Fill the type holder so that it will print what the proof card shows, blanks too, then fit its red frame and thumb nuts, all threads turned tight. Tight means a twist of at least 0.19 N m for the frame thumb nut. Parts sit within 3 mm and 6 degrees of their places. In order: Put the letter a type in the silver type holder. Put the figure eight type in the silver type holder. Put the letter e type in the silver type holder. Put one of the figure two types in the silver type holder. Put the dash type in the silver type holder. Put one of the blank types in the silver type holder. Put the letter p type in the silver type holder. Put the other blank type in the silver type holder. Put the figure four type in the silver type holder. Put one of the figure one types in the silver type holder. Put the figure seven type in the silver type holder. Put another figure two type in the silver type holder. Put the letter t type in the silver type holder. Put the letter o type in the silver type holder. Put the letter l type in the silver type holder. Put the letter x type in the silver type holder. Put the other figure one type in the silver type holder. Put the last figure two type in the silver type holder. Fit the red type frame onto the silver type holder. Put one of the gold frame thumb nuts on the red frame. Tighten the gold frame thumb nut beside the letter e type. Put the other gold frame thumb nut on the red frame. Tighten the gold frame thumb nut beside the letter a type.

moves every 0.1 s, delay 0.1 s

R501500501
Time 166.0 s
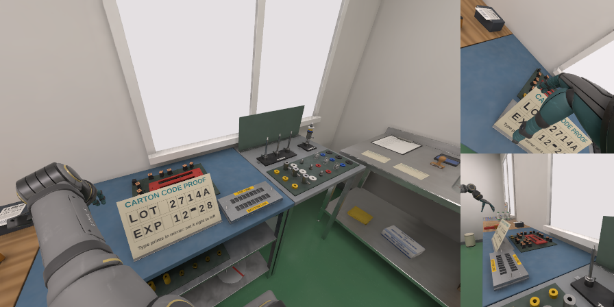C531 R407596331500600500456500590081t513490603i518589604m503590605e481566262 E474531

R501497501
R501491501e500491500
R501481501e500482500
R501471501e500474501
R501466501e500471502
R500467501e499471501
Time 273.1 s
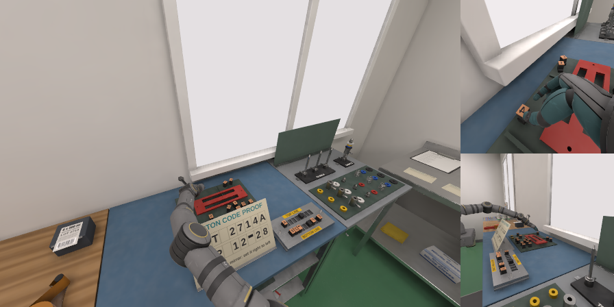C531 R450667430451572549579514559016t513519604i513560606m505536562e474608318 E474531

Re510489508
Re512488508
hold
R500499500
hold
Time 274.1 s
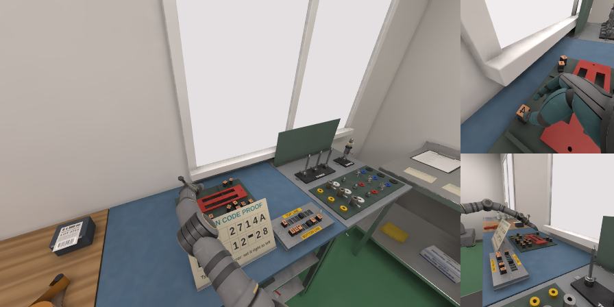C531 R450667431451572549579514560016t513519604i513560606m505536562e478603321 E474531

R490514510
R495516506
R497516502t500502500i500496500
R500514501t500504500i500494500
R500510500t500504500i500494500
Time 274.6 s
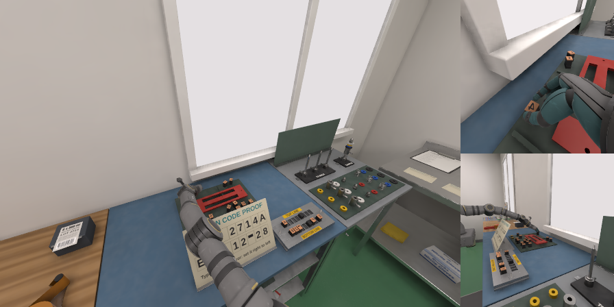C531 R446673434450572548579514560015t513520604i513558606m505536562e481613325 E474531

Rt500504500i500495499
Rt500501500
Rt500507498i501491497m500500499
R500501500t500514496i502486495m500500497
Rt501516495i503484495
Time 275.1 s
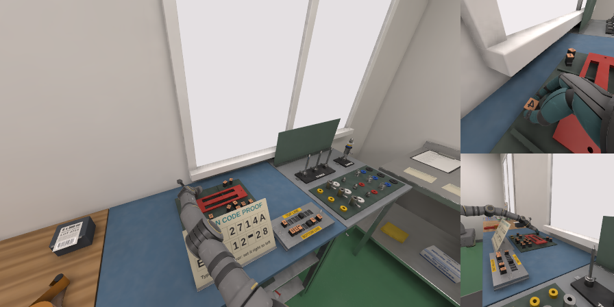C531 R446675434450572548579514560010t513522604i513554605m505536562e481615326 E474531

Rm500500497
R501499500i502485495m500500497
R501494500
R500487500m500500497
R500476500
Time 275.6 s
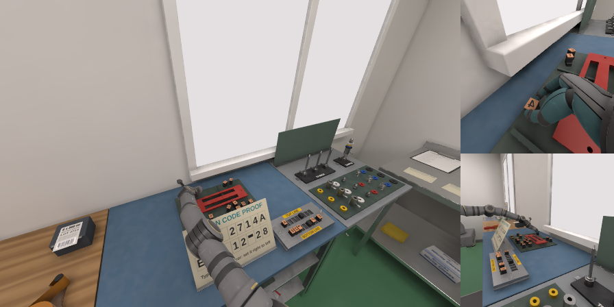C531 R446674434450572548579514560009t513523604i513553605m505537557e481615326 E474531

R500468500
R501464500m500500498
R501466500
R501476500
R501486500m500501498
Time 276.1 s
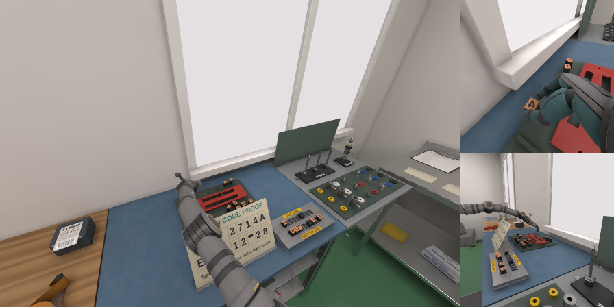C531 R446663434450572548579514560009t513523604i513553605m505537555e480608325 E474531

hold
hold
hold
hold
B500496500
B500486500
